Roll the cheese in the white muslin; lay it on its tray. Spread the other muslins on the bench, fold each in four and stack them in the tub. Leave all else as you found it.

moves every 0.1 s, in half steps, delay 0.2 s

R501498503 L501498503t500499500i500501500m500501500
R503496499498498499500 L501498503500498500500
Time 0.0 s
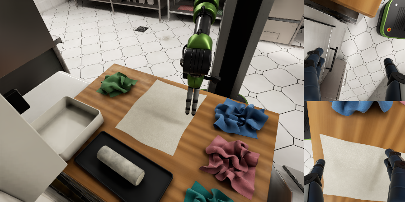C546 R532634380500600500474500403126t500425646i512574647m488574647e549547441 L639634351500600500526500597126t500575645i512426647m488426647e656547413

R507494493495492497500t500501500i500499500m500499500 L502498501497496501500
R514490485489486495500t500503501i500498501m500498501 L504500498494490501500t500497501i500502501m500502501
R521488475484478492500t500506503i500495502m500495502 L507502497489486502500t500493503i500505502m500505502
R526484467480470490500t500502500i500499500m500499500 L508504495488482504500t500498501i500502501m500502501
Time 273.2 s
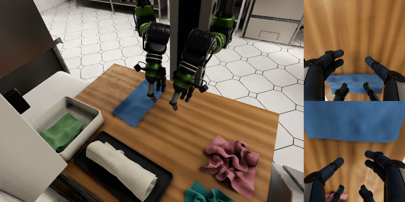C546 R494630386506600497540500592045t500468646i512531647m488531647e485601483 L516629372494600503436498423046t500532646i512469647m488469647e571607453

B500448500
B500458500
B500468500
B500480500
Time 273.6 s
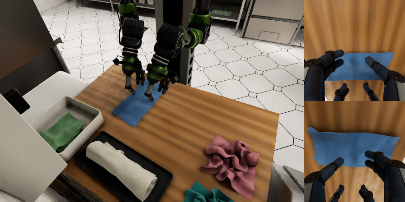C546 R472630398507600497540500592045t500468646i512531647m488531647e464601495 L494629384494600503436498423046t500532646i512469647m488469647e550607465

hold
hold
hold
hold
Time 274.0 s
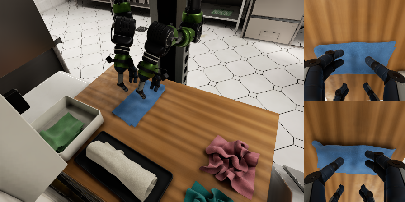C546 R466630402507600497540500592045t500468646i512531647m488531647e455601500 L488629388494600503436498423046t500532646i512469647m488469647e541607470

hold
hold
R498504506 L496504507
R501512506499502497500 L497512505501502498500
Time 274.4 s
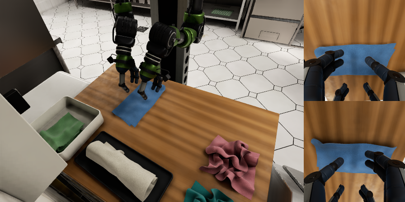C546 R467630401506600497540500592045t500468646i512531647m488531647e456601500 L489630387494600503436498423046t500532646i512469647m488469647e542607470

R505522508500504496500 L496524509503504499500
R503530509500506493500 L494532510504506498500
R504538512500508493500 L490538515504508498500
R504542512500508493500 L488542516504508498500
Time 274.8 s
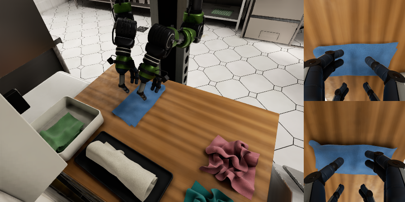C546 R467632402508600497541500591045t500468646i512531647m488531647e455602501 L488632388494600504435499424046t500532646i512469647m488469647e542607470

R505544515500508493500 L488544516506508499500
R506542513500508493500 L490542515506508499500
R504534512500506493500 L491534513504508498500
R502526508 L494526510
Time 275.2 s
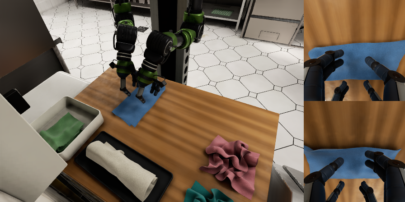C546 R468639403511599497545498589045t500468646i512531647m488531647e455603503 L487638390496600507432502427046t500532646i512469647m488469647e542607471

R501518506499502497500 L497518508
R500512504 L498512506
R501512503 L500512504
R501512503 L499512502
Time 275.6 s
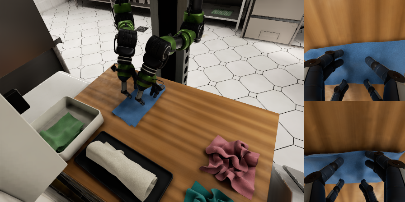C546 R468643404514599496547497588045t500468646i512531647m488531647e454603506 L486643391497600508430504429046t500532646i512469647m488469647e542607471

R501514503 L501514503
R501514503 L501514503
R501512503 L501512503
R501512503 L499510502
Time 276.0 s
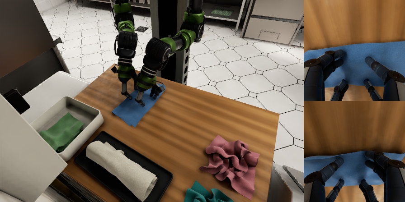C546 R468645404514599496547497588045t500468646i512531647m488531647e454603506 L486645391497600508430504429046t500532646i512469647m488469647e543607472

Rt500499500
hold
Rt500502500i500498500m500497500 Lt500498500i500501500m500502500
Rt500506499i500495499m500495499 Lt500494499i500505500m500505499
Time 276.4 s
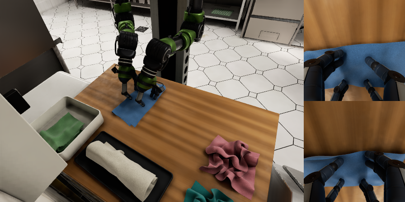C546 R468645404514599495547498588045t500468645i512531647m488531647e454603506 L486645391497600508430503429046t500532645i512469646m488469647e543607472

Rt500509498i500493499m500493498 Lt500490498i500508499m500508498
Ri500493499m500494498 Lt500490498i500509499m500508498
Rt500509498i500492499m500493498 Lt500490497i500511498m500508498
Rt500505500i500494500m500496500 Lt500494499i500508500m500505500
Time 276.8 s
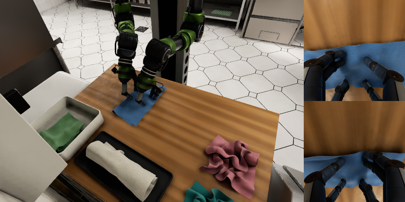C546 R468646404514599496547497588035t500474644i512527645m488525646e454603506 L485646391497600508430503429035t500525644i512472645m488475645e543607472

Rt500506500i500493500m500495500 Lt500497500
Rt500503500i500495500m500497500 Lt500500501i500502501
Rt500503500i500495500m500497500 Lt500501501
Rt500501500 Lm500500501
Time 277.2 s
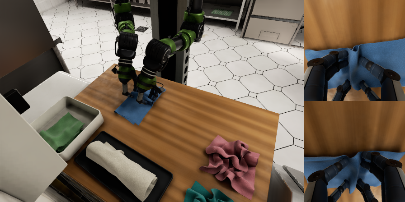C546 R468646404514599496547497588023t500481643i512522645m488519645e454603506 L486646391497600508430504429021t500518643i512479644m488481645e543607472

Rt500501500 Lt500499500i500502501m500501500
Rt500501501 Lm500502500
Rt500500501i500499501m500500501 Lt500499501
Rt500499501m500501501 Lt500500501m500501500
Lt500501501
Rt500498501i500500501 Li500500501m500499501
Rm500501500 Lt500502501
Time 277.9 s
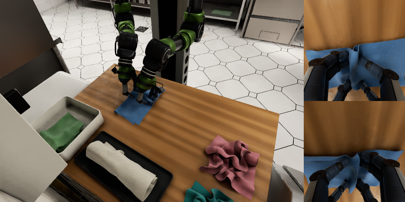C546 R468646404514599496547497588020t500482644i512519645m488518646e454603506 L485646391497600508430504429020t500518644i512480645m488482646e543607472

Rt500497501i500501501
Lt500503501m500499500
Rt500500501i500499501m500499500 Lt500499500i500502501m500501500
Rt500504499i500496500m500496499 Lt500497499i500503500m500503499
Rt500505499i500495500m500495499
Ri500495499
Rt500508497i500493498m500494498 Lt500495499i500505500m500505499
Rt500509497i500492498m500493498 Lt500490496i500509498m500509497
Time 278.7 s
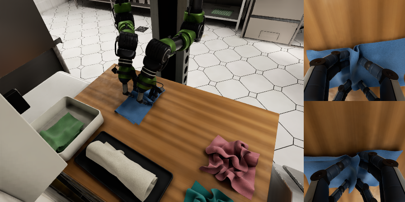C546 R468646404514599496547497588015t500484643i512517645m488515645e454603506 L485646391497600508430504429016t500516643i512482645m488484645e543607472

Rt500514494i500487496m500489496 Lt500483492i500515495m500514494
Rt500514494i500486496m500489496 Lt500484493i500514496m500514495
Rt500516492i500484495m500487495 Lt500484493i500512496m500516494
Rt500515493 Lt500485493i500511496
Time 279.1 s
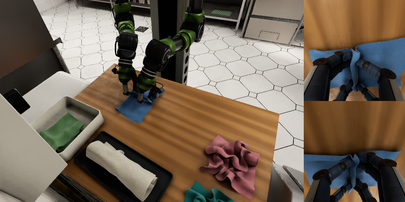C546 R468646404514599496547497588003t500491641i512513644m488509643e454603506 L485646391497600508430504429003t500509640i512490642m488487644e543607472

Ri500486495m500489495 Lt500485493i500513496m500515494
Rt500516492i500486495m500488495 Li500513495
Ri500485494 Lt500484492m500515493
Rt500517491m500487494 Li500514495m500515493
hold
hold
Li500514494m500516493
hold
Lt500483491
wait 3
R498494503 L503494502500502500500
R498484503499502502500 L503482502499504502500
R495464504498504503500 L502464501498506503500
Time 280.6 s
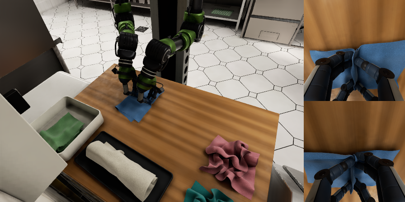C546 R469646404514599496547497588000t500493641i512509643m488507643e454603506 L485646391497600508430503429000t500507641i512491644m488491645e543607472

R495446504495506504500m500487494 L500444500494508506500
R492430505493506507500i500486494 L499430502491510506500i500515493
R490422505490508508500 L497422501489510510500
R485420505486508510500 L492418502488510511500
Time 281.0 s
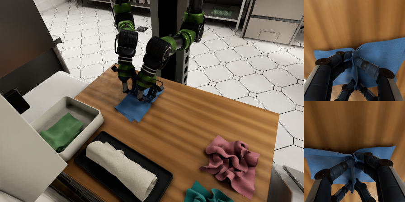C546 R468642404513599495548498588000t500493641i512508643m488507643e454603506 L485642391496600507428502431000t500507641i512491644m488492645e543607472

R480420506485510512500t500517491 L486418500487510513500
R475422505482510513500 L479420499485510512500
R468424506481512514500 L472422499484510514500
R459430505481512514500i500486494 L462428497481510514500
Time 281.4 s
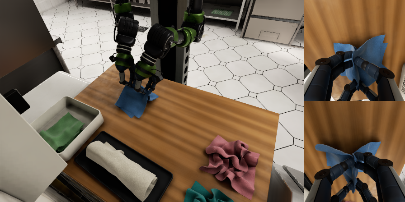C546 R467630404509599488552506585000t500493641i512508643m488507643e455603506 L484630391490600502424494435000t500507641i512491644m488492645e543607472

R448436503483512515500m500486494 L453434496481510514500
R440444502484512514500 L444442495481510514500
R433452500484512514500 L438450493482510513500
R430458498485512512500t500518490 L432456492484508511500
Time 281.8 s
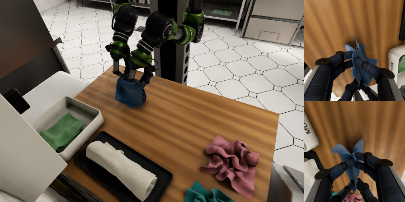C546 R461619404501597478556518581000t500493642i512508644m488507644e455604508 L478619391483598493422483440000t500507641i512491644m488492644e542607470

R427464496487512513500 L429460488484508511500
R424470492485512512500i500486493 L426466486482506510500
R422474488484512514500 L428472482482506510500
R423480484482510513500 L427480477483504508500
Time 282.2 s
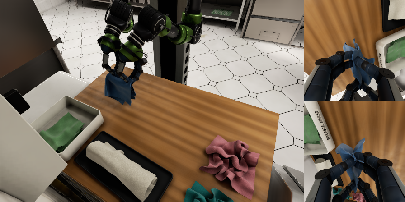C546 R451612403494595470559528576000t500493642i512508644m488506644e453604509 L468612389477596486420473446000t500507641i512491644m488493644e538606467

R422486481481510514500 L427484472483504508500
R425490476480510513500 L428488468486502507500
R426494471480512513500 L430490465486502507500
R428494468480510513500 L431490460486502507500
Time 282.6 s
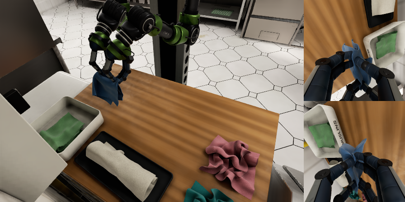C546 R440609399486592462561538570000t500493642i512508644m488506644e452604509 L456609385472594478420465451000t500507641i512491644m488493644e534605464

R428496464478510512500 L433492457487502506500
R431496460478508512500 L435494453487500506500
R433496457478508512500 L437496450488500504500
R435498453478508512500 L441496448490498505500
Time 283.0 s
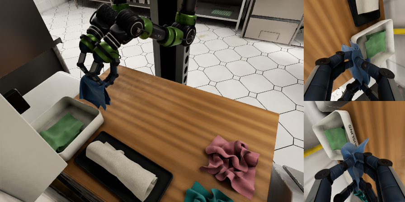C546 R429608394479586453561549562000t500493642i512507644m488506644e450604509 L445608379469591472421459455000t500507641i512491644m488493644e529604459

R436500452480508513500 L443496444491498506500
R438502448480506513500 L444500443491496506500
R439504447481506511500 L447502442
R444504447481504511500 L451504443494496506500
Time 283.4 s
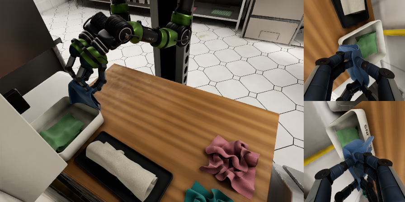C546 R419608386472579445561559554000t500493642i512507644m488507644e449604507 L435608371467589468422455457000t500507641i512491644m488493644e522601454

R448506452482504510500 L456502446495496504500
R457506460486502507500 L465504454497496505500
R467504470490502505500 L475502465498496503500
R479502482 L486500477
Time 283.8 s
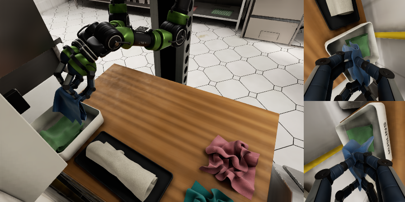C546 R411609377467571438558567546000t500493642i512507644m488507644e447602503 L426608362465587465424452457000t500507641i512491644m488493644e516597448

L496498488
R493496500498502503500
hold
R497498505
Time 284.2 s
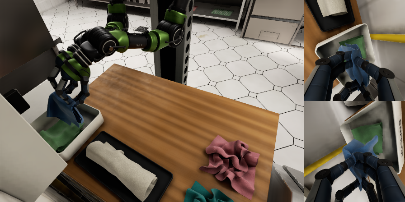C546 R407609372466568435557570543000t500493642i512507644m488507644e446602500 L422609358464586464425451456000t500507641i512491644m488493644e514595445

hold
hold
hold
hold
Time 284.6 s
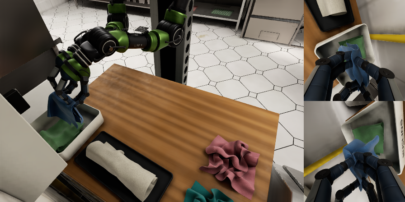C546 R407609372465567435556571542000t500493642i512507644m488507644e446602500 L422609358464586464425450456000t500507641i512491644m488493644e514595445

hold
hold
hold
hold
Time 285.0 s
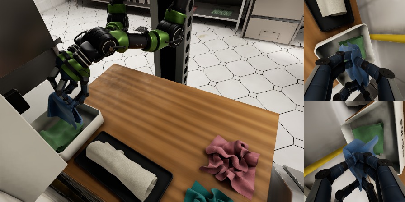C546 R407609372465567435556571542000t500493642i512507644m488507644e446602500 L422609358464586464425450456000t500507641i512491644m488493644e514595445

hold
hold
hold
hold
